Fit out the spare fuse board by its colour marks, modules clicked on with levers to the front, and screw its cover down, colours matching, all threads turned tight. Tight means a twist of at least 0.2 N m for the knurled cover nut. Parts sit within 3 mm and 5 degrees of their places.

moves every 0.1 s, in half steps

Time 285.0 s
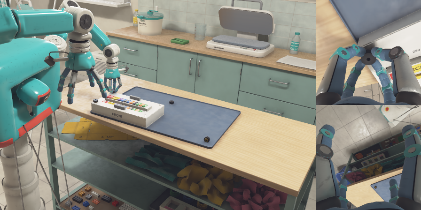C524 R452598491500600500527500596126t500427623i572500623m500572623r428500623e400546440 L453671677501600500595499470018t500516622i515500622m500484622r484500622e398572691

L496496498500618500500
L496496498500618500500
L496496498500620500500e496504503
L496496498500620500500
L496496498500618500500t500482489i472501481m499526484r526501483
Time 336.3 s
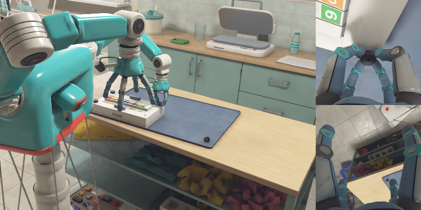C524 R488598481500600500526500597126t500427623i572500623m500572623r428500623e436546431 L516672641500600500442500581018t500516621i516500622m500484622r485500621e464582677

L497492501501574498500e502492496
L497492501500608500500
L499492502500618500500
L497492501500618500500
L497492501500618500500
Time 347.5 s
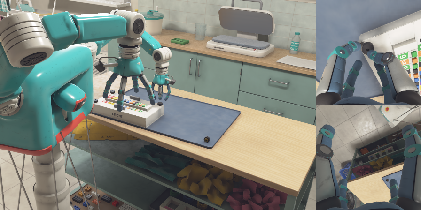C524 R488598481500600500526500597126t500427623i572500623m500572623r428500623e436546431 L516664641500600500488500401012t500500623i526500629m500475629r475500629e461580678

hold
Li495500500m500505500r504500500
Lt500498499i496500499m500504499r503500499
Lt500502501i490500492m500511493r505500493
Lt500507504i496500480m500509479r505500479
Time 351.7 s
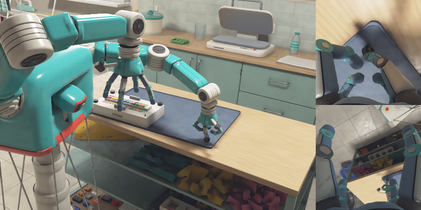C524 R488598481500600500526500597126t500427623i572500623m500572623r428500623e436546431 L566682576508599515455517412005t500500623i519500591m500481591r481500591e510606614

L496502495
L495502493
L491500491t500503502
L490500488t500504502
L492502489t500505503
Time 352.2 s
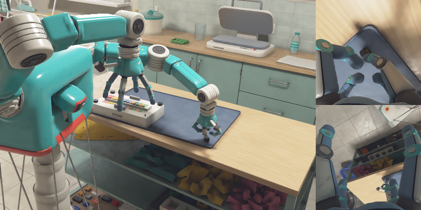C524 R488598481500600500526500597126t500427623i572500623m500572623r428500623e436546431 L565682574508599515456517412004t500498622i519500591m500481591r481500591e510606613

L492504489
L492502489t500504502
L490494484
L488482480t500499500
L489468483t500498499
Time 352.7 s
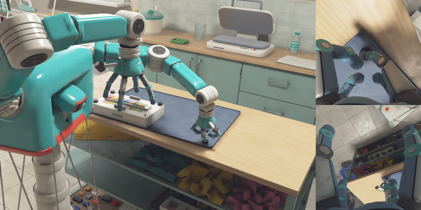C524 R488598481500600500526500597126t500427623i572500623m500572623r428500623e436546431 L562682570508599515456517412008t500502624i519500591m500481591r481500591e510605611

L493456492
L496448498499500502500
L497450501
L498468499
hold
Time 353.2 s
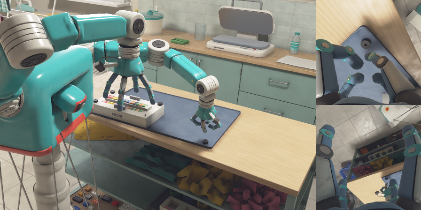C524 R488598481500600500526500597126t500427623i572500623m500572623r428500623e436546431 L562671568507599515455516412006t500500623i519500591m500481591r481500591e510599612

hold
Lm500500501r500500501
Lt500510504i503500509m500497510r497500510
Lt500534508i517500526m500483527r483500527
Lt500554505i539500532m500461532r460500532
Lt500557497i548500522m500452522r452500522
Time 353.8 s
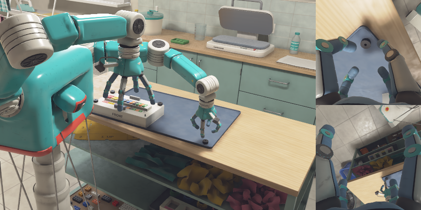C524 R488598481500600500526500597126t500427623i572500623m500572623r428500623e436546431 L562671568507599515455516412069t500540631i542500621m500457621r457500621e510599612

Lt500543492i536500509m500465508r464500508
Li521500499m500479499r479500499
hold
Li504500499
L499496502500498500500t500496500i496500500m500504500r504500500
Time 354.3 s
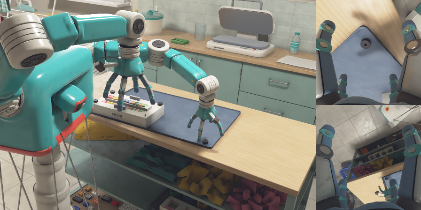C524 R488598481500600500526500597126t500427623i572500623m500572623r428500623e436546431 L562671568507599515455516412126t500572623i572500623m500428623r428500623e510599612

L500494504497488501500t500487500i488500500m500512500r512500500
L501494507495474502500
L505494512490456502500t500490499i489500499m500510499r510500499
L506492514486440502500t500494499i489500499m500510499r510500499
L506492519486434502500t500495500i488500500m500511500r511500500
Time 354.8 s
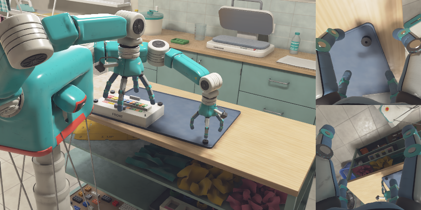C524 R488598481500600500526500597126t500427623i572500623m500572623r428500623e436546431 L563670571501600508492508401099t500557623i554500623m500444623r445500623e510600614

L504492518485436499500t500495500i487500500m500512500r512500500
L504492513488450498500t500495500i487500500m500512500r513500500
L503494508492466498500t500493500i488500500m500512500r512500500
L500496504496482498500t500492500i488500500m500512500r512500500
L497498501t500491500i488500500m500512500r512500500
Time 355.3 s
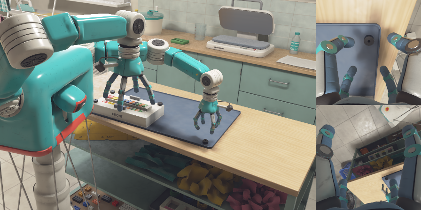C524 R488598481500600500526500597126t500427623i572500623m500572623r428500623e436546431 L564669573500600500526500404076t500548623i539500623m500459623r460500623e510600619

L497498501500500500500t500491500i488500500m500512500r512500500
Lt500489500i488500500m500512500r512500500
Lt500488500i495500500m500507500r505500500
Lt500488500i495500500m500505500r505500500
Lt500488500m500504500r504500500
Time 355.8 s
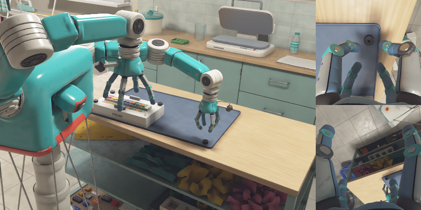C524 R488598481500600500526500597126t500427623i572500623m500572623r428500623e436546431 L564669573500600500526500404044t500530623i525500623m500473623r473500623e510600619

Lt500496499i491500498m500509498r509500498
Lt500487494i478500490m500523490r524500490
L498506499t500495499i495500498m500506498r506500498
L500526500498500499500t500488496i488500494m500512494r512500494
L500548500t500504502i509500504m500491504r491500504
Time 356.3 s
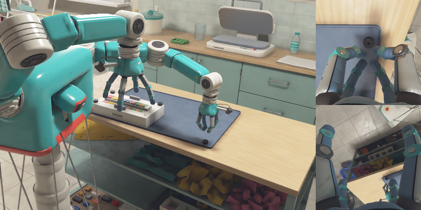C524 R488598481500600500526500597126t500427623i572500623m500572623r428500623e436546431 L564673573500600500526500404016t500517620i511500618m500489618r489500618e510602619

L500564500t500504502i511500504m500489504r489500504
L499562502t500505503i508500504m500493504r493500504
L497544501t500497499i497500499m500504499r504500499
L499524502t500500501i501500501m500500501r500500501
Lt500495499i493500498m500507498r507500498
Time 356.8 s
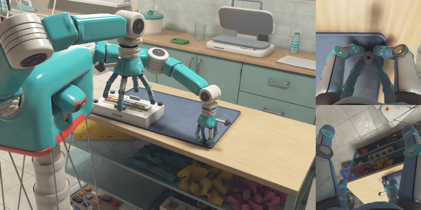C524 R488598481500600500526500597126t500427623i572500623m500572623r428500623e436546431 L564686573501600500526499404025t500521622i518500622m500483622r482500622e509610616

Lt500496499i494500498m500506498r506500498
Lt500501501i504500502m500496502r496500502
L497498501t500501501i501500501m500499501r500500501
Lt500496498i493500497m500507497r508500497
Lt500489495i483500492m500517492r517500492
Lt500487494i482500490m500518490r518500490
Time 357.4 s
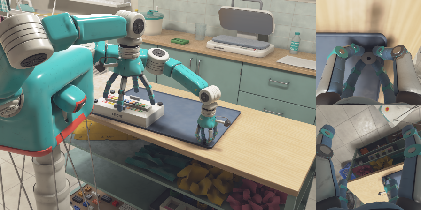C524 R488598481500600500526500597126t500427623i572500623m500572623r428500623e436546431 L564686573500600500526499404020t500518622i517500622m500485622r484500622e509610616

Lt500489495i483500491m500516492
Lm500515492
hold
hold
L488466505
L475438514500494500500
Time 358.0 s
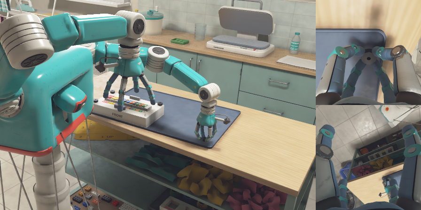C524 R488598481500600500526500597126t500427623i572500623m500572623r428500623e436546431 L563682574501600500527499404019t500518622i516500621m500485621r484500622e509608618

L449428528498462499500
L422434543498428499500
Re500500500 L404448554500416500500e467442598
L395460558501414503500
L390472560499410502500
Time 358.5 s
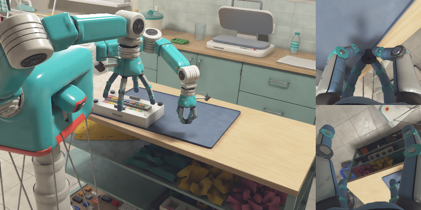C524 R488598481500600500526500597126t500427623i572500623m500572623r428500623e436546431 L540667587501600500581499442019t500518622i516500621m500485621r484500622e502593642

L388482564499408502500
L386492563499408502500
L386498563499408502500
L387500561499408502500
L393500559499412502500
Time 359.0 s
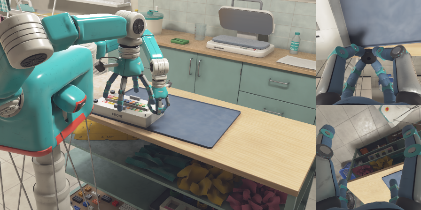C524 R488598481500600500526500597126t500427623i572500623m500572623r428500623e436546431 L509666604501600500597499524019t500518622i516500621m500485621r484500622e484587664

L412500549499428502500
L436498532499448502500
L467498516501472503500
hold
hold
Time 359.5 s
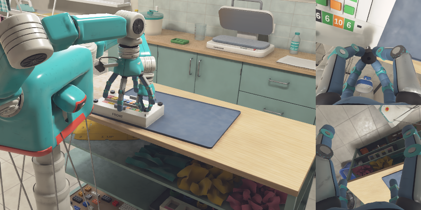C524 R488598481500600500526500597126t500427623i572500623m500572623r428500623e436546431 L498666610499600500584500554019t500518622i516500621m500485621r484500622e473584672

L500498500500500500500
hold
L497498501500494500500
L500500500500466500500
L500500500500436500500e505496496
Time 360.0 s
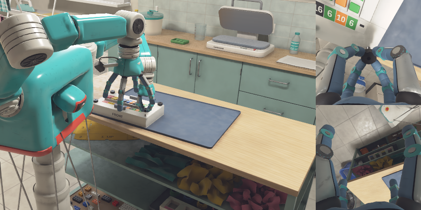C524 R488598481500600500526500597126t500427623i572500623m500572623r428500623e436546431 L498666610499600500578500563019t500518622i516500621m500485621r484500622e473585672

L498500499500420500500
L498502499499412497500
L500504500499408497500
L500502500500414500500
L498506499500442500500
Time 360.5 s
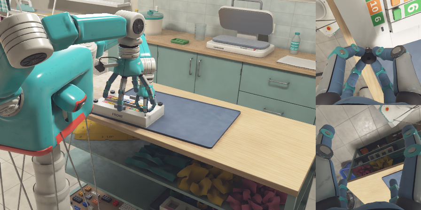C524 R488598481500600500526500597126t500427623i572500623m500572623r428500623e436546431 L498668610500600500503500600019t500518622i516500621m500485621r484500622e474585672

L498512499500472500500
L497514501
L499512502
L499514502m500514492
Li485500493r514500493
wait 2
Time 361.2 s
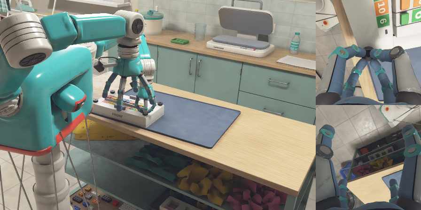C524 R487598481500600500526500597126t500427623i572500623m500572623r428500623e436546431 L498669609500600500496500600013t500513620i515500621m500487621r487500620e475586672

L499506502
L497500501
L497492501
L497486501500500500500
L497486501i485500492r514500492
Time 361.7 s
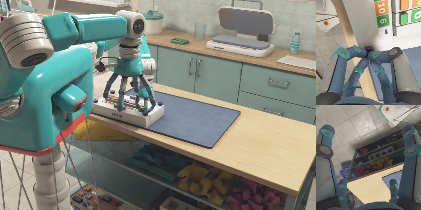C524 R488598481500600500526500597126t500427623i572500623m500572623r428500623e436546431 L498668610500600500496500600000t500508617i509500619m500495616r492500619e474586672

Lt500498500i485500492m500509496r515500492
Lt500498500
Lt500509506i508500505m500489507r492500505
Lt500505503i500500501m500496503r500500501
Lt500509504i509500503m500487505r491500503
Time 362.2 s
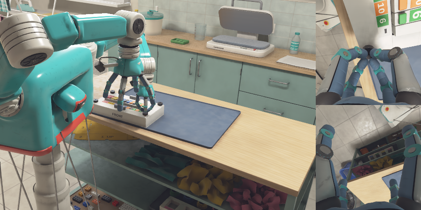C524 R488598481500600500526500597126t500427623i572500623m500572623r428500623e436546431 L498667610500600500496500600010t500513621i511500621m500490621r490500621e474585672

Lt500513502i515500502m500483503r484500502
Lt500514502i517500502m500483502r483500502
Lm500488501
hold
hold
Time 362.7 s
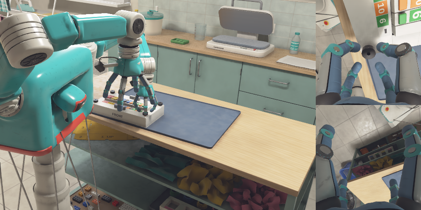C524 R488598481500600500526500597126t500427623i572500623m500572623r428500623e436546431 L498667610500600500496500600041t500528623i527500623m500473623r473500623e474585672

hold
L499502502
L499510502500502500500
L499514502
L499512502
L497506501
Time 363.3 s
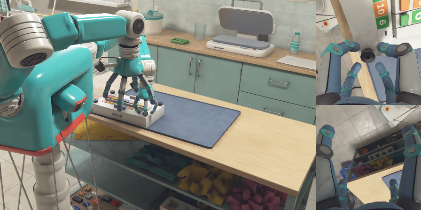C524 R488598481500600500526500597126t500427623i572500623m500572623r428500623e436546431 L498670610500600500497500600042t500528623i528500623m500473623r472500623e474586672

L498502499
hold
Lt500498500i499500500m500502500r502500500
Lt500489500i490500500m500510500r510500500
Lt500488500i488500500m500512500r512500500
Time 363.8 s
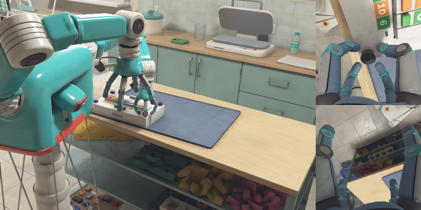C524 R488598481500600500526500597126t500427623i572500623m500572623r428500623e436546431 L498671610500600500497500600037t500525623i526500623m500475623r474500623e475587672

Lt500498500i495500500m500504500r504500500
Lt500494498i492500497m500509497r509500497
Lt500489495i486500493m500515493r515500493
Lt500484492i480500490m500521489r521500489
Lt500487494m500519490
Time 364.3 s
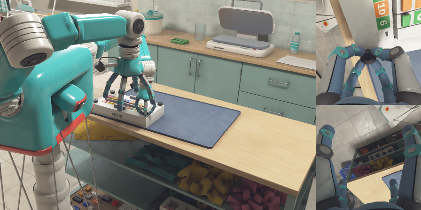C524 R488598481500600500526500597126t500427623i572500623m500572623r428500623e436546431 L498671610500600500497500600019t500516622i516500622m500484622r484500622e475587672

hold
Li483500491
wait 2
L499498502502548501500
L499500502502594501500
L499500502500608500500
L499500502500610500500
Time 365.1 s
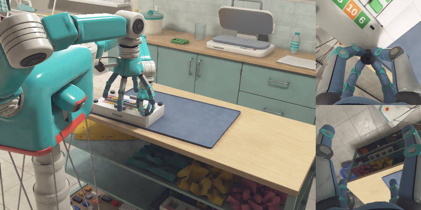C524 R487598481500600500526500597126t500427623i572500623m500572623r428500623e436546431 L498671610500600500558500581019t500516622i516500622m500484622r484500622e475587672

L499500502500610500500e502494496
L499500502500610500500
L499500502500610500500
L499500502502610501500
L499500502502610501500
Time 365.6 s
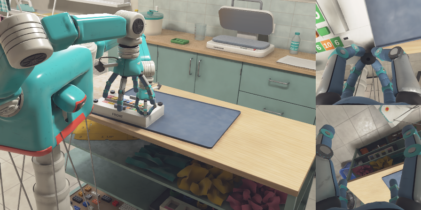C524 R487598481500600500526500597126t500427623i572500623m500572623r428500623e436546431 L498671610500600501600500490019t500516622i516500622m500484622r484500622e475587671

L499500502499610502500
L499500502499610502500e501494498
L499500502500612500500
L499500502500612500500
L499500502500610500500
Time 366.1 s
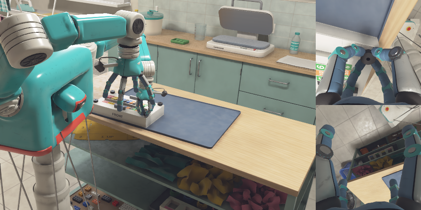C524 R487598481500600500526500597126t500427623i572500623m500572623r428500623e436546431 L498671610500600500541500409019t500516623i516500622m500484622r484500622e475586671

L499500502500610500500
L499500502500610500500
L499500502500610500500e502494496
L499500502500610500500
L500500500502610501500t500487493i483499491r517499491
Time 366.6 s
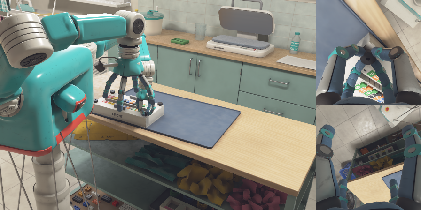C524 R487598481500600500526500597126t500427623i572500623m500572623r428500623e436546431 L498671610500600500442500418019t500516623i516500622m500484622r484500622e475585671

L500500500502610501500
L499500502500610500500
L499500502500610500500
L500500500500610500500e504494497
L500500500501610503500
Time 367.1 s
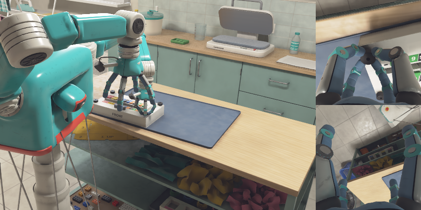C524 R487598481500600500526500597126t500427623i572500623m500572623r428500623e436546431 L498671610500600500400500508019t500516622i516500622m500484622r484500622e475585671

L500500500502610501500
L500500500500610500500t500490495i487499494m500514493r513499494
L499500502500610500500t500497498i495500498m500505498r505500498
L499500502500604500500t500501500i501500500m500499500r499500500
L500500500500566500500t500502500i502500500m500498500r498500500
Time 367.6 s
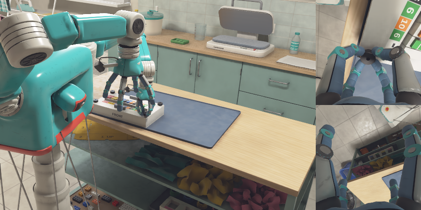C524 R487598481500600500526500597126t500427623i572500623m500572623r428500623e436546431 L498671610500600500452500587021t500517623i518500622m500483622r483500622e476585671

L499500502500516500500t500503500i503500500m500497500r497500500
L499500502500456500500t500504500i504500500m500496500r496500500
L498498499500406500500t500507500i507500500m500493500r493500500e501496498
L498496499500384500500i506500501r494500501
L498496499500382500500i504500501m500496501r495500501
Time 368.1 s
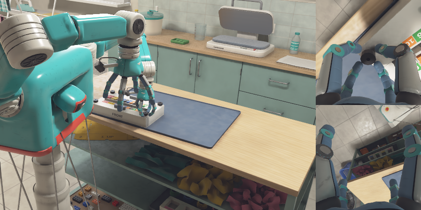C524 R488598481500600500526500597126t500427623i572500623m500572623r428500623e436546431 L498671610500600500408500540035t500525623i525500623m500476622r476500623e476585671

L499498502498382499500m500498501
L499498502498382499500
L498496499500382500500e503498499
L498496499500382500500
L500498500501382498500
